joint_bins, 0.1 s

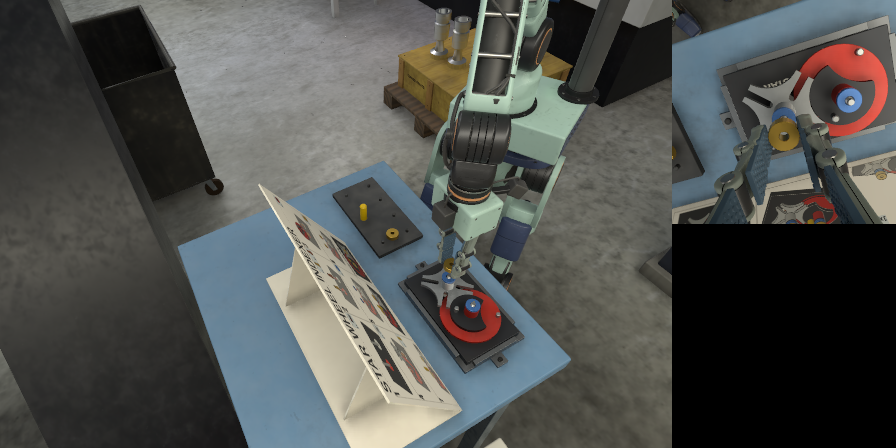R joints 0 27 16 106 -10 48 -132, 489 103 1000, 0 0 -100, 46 89 0, 27. Torso joints 412. Base. Camera 961 246 1655, -49 -43 -76, -59 80 -7

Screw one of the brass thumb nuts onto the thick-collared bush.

128 130 128 129 127 125 129 2 128 128 128 128
